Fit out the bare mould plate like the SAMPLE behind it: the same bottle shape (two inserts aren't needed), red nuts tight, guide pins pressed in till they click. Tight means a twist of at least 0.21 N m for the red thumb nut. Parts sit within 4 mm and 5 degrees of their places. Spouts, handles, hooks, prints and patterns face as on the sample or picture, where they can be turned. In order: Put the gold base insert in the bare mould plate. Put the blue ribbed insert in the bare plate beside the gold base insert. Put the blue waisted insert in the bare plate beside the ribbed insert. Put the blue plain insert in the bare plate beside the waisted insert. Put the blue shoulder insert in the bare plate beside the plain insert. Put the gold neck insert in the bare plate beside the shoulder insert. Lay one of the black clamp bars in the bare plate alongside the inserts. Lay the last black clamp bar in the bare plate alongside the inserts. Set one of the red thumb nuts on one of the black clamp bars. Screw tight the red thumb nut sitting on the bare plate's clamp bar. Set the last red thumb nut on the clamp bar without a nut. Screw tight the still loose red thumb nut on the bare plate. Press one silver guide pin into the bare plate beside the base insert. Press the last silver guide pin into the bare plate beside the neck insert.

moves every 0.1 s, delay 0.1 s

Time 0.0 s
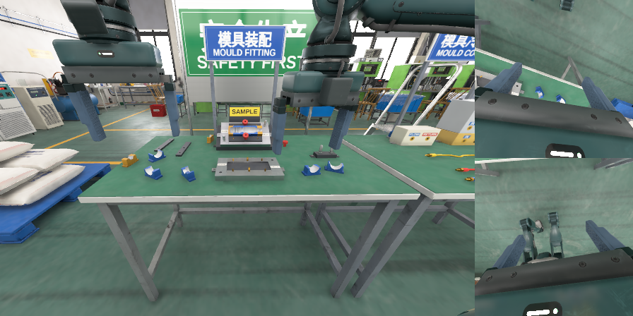C528 R533531319500600499598500518110e596492281 L457524314500600500402500481110e412482256 E489528

hold
R500498500 L500498500
R500493500e500493500 L500493500e500494500
R500487500e500486500 L500487500e500486500
R500481500e500481500 L500482500e500480500
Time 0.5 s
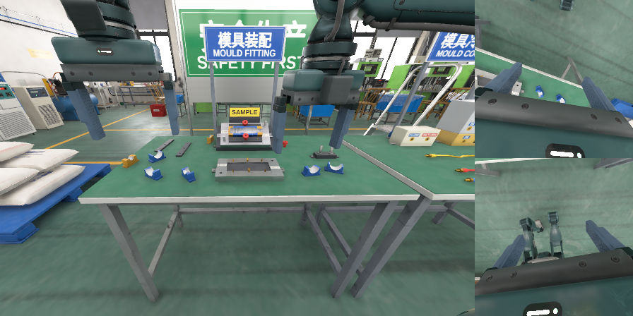C528 R533531319500600499598500518110e595492281 L457523314500600500402500481110e412482256 E489528

R500477500e500479500 L500477500e501479500
R500474500e499478500 L500474500e501479500
R500476500e499479500 L500476500e501479500
R500479500e500479500 L500479500e500480500
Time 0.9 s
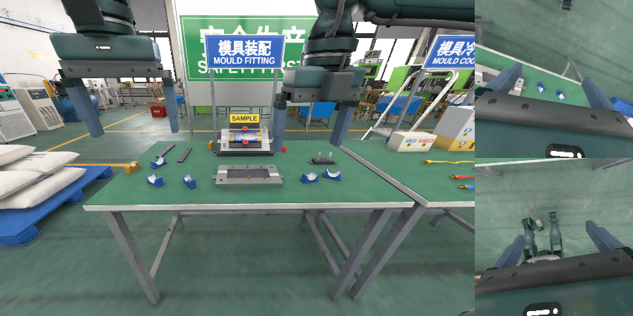C528 R533529319500600499598500518110e595492281 L457522314500600500402500481110e413482256 E489528

R500481500e500479500 L500480500e500480500
R500480500e500480500 L500480500e500480500
R500481500e500480500 L500481500e500480500
R500481500e500480500 L500481500e500480500
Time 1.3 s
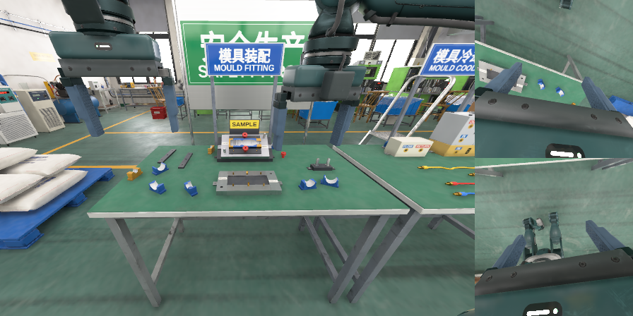C528 R533529319500600499598500518110e595491281 L457522314500600499402500481110e413482256 E489528

R500481500e500480500 L500481500e500480500
R500479500e500480500 L500480500e500480500
R500479500e500480500 L500479500e500480500
R500481500e500480500 L500480500e500480500
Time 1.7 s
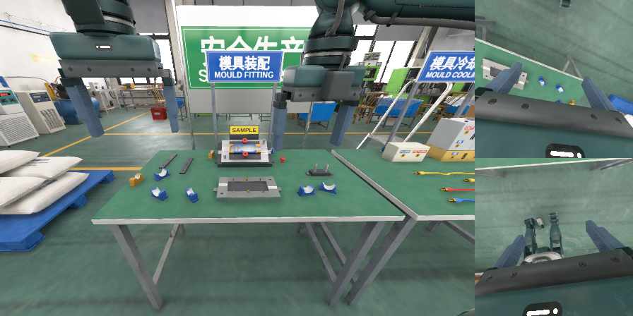C528 R533529319500600499598500518110e595491281 L457522314500600499402500481110e413482256 E489528

R500482500e501480500 L500481500e499480500
R500483500e501480501 L500483500e499480500
R500486500e502482501 L500487500e498481500
R500492500e501489500 L500493500e499488500
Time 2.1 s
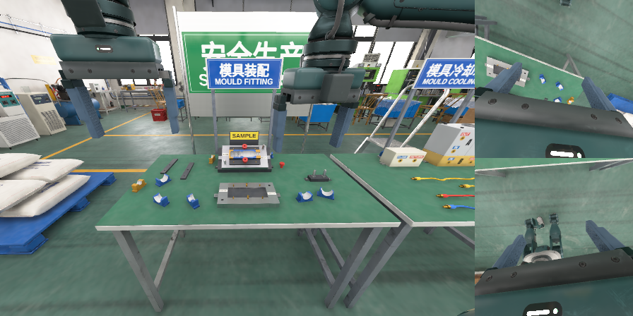C528 R533531319500600499598500519110e595492281 L457523314500600500402500481110e412482256 E489528

hold
hold
hold
hold
hold
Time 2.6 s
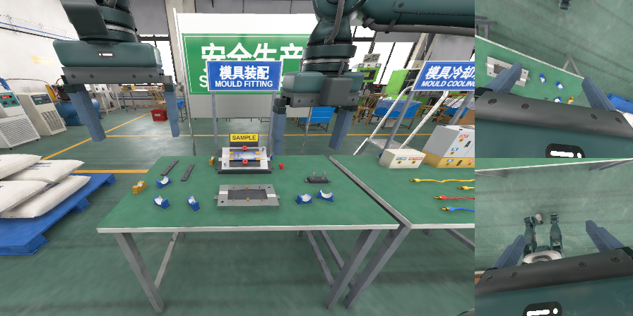C528 R533531319500600499598500518110e596492281 L457524314500600499402500481110e412482256 E489528

B502500498
B509499494
B520498487
B531496480
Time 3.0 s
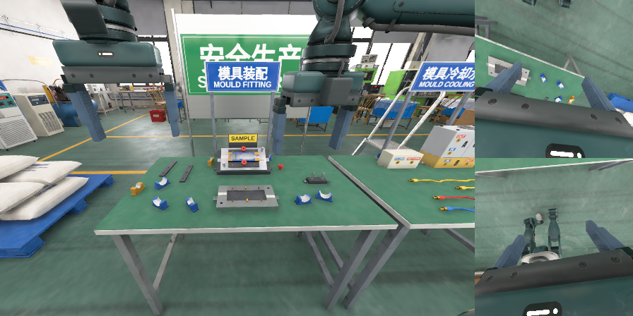C528 R533531319500600500598500518110e596492282 L457523314500600500402500481110e412482256 E489527

B540495473
B548493468
B555492464
B561491460
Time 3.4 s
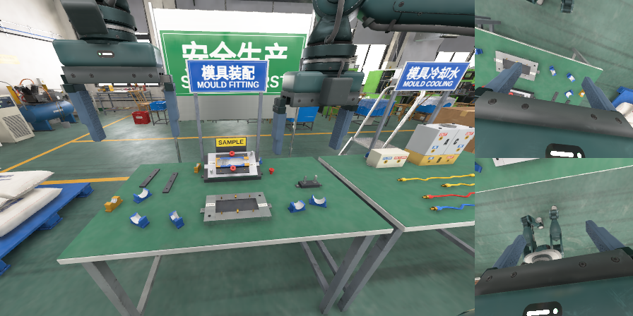C528 R533531319500600500598500518110e596492282 L457523314500600500402500481110e412482256 E489528

B564491457
B566490455
B567490455
B566490456
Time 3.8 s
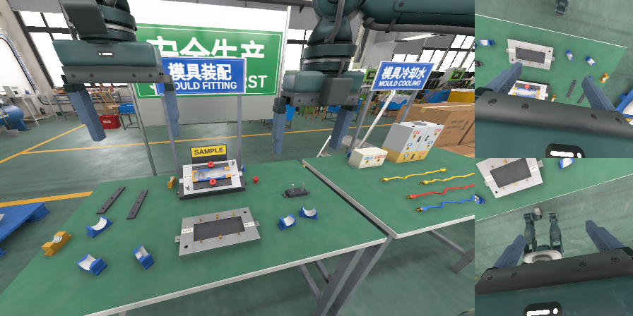C528 R533531319500600499598500518110e596492281 L457524314500600499402500481110e412482256 E489528

B563491458
B558492461
B552493465
B545494470
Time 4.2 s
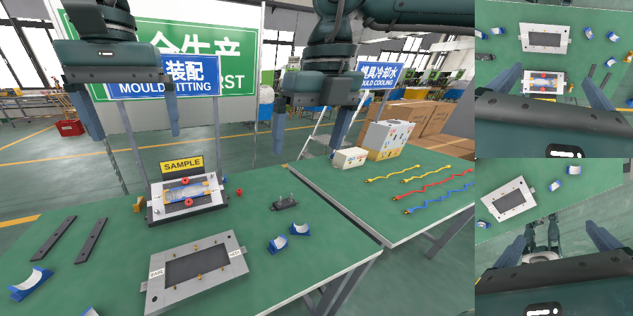C528 R533531319500600499598500518110e596492281 L457524314500600499402500481110e412482255 E489528

B536495476
B527496482
B517498488
hold
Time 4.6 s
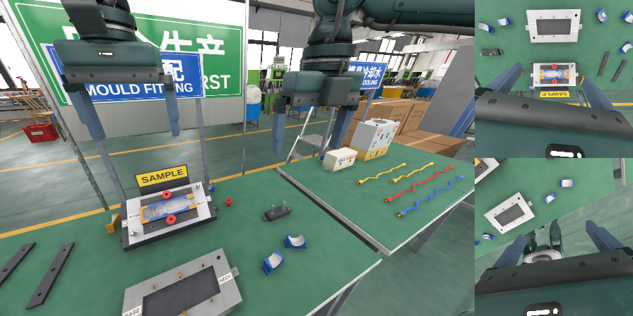C528 R533531319500600499598500518110e595492281 L457524314500600499402500481110e412482255 E489528

hold
hold
hold
hold
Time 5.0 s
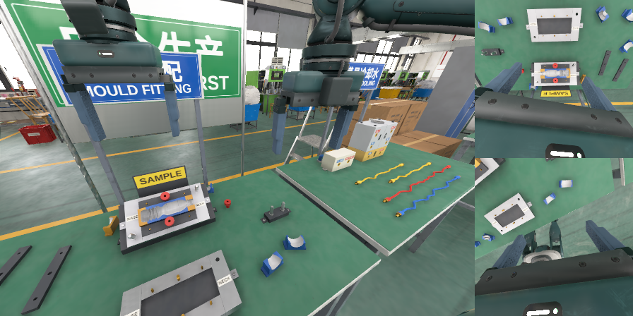C528 R533531319500600499598500518110e595492282 L457523314500600500402500481110e412482256 E489528

hold
hold
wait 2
E502501
E519510
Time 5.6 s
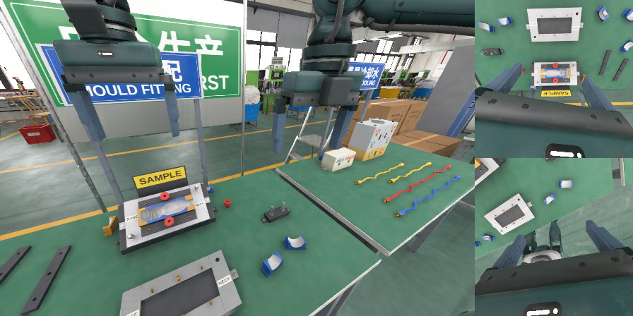C528 R533531319500600499598500518110e596492281 L457524314500600499402500481110e412482256 E489528

E548526
E581543
E603555
E607556
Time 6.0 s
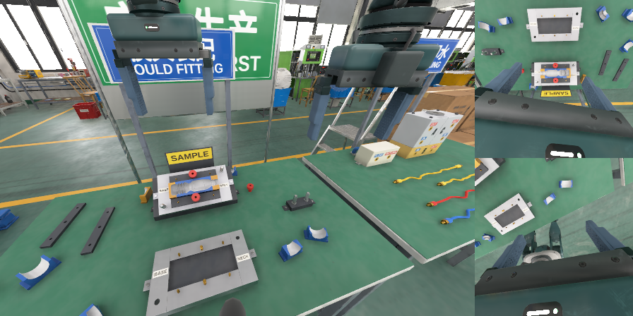C536 R557528307500600499600500491110e607489254 L482520324500600499400500509110e424478279 E505536

E590547
E558530
hold
hold
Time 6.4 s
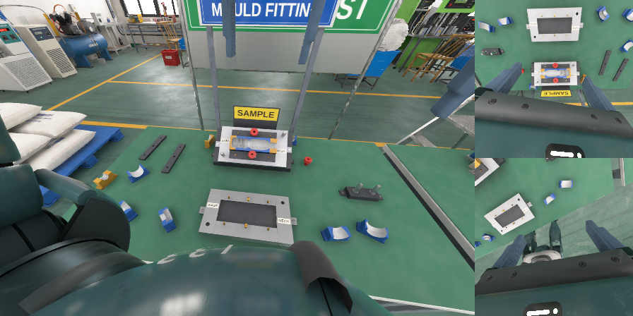C546 R578524287500600500592500461110e610485221 L512517326500600499408500539110e443475301 E523545

hold
hold
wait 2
L497507506500493500474
L493515513500484500500
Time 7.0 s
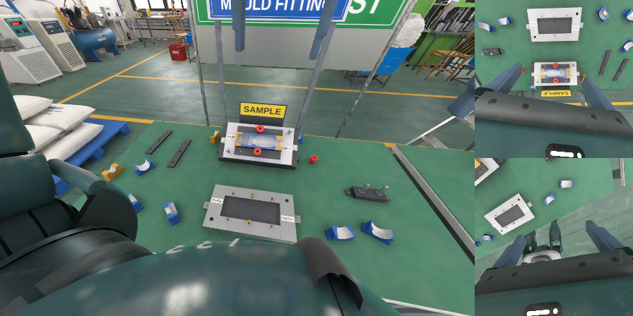C546 R579524286500600500592500460110e609485220 L513517326500600500408500539110e443475302 E524546

L488523521500474500500e489510511
L485529527500465500500e486515517
L484532530500458499500e487515516
L484533530500454500500e487516516
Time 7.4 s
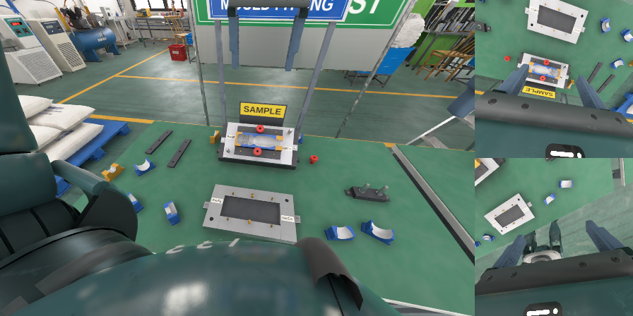C546 R579524286500600500592500460110e610485220 L508528335500600499400500496084e438480308 E524546

L484532528500453500500e488518517
L485530527500453500500e488521517
L485529526500452500500e489521516
L486528526501452500500e491520514
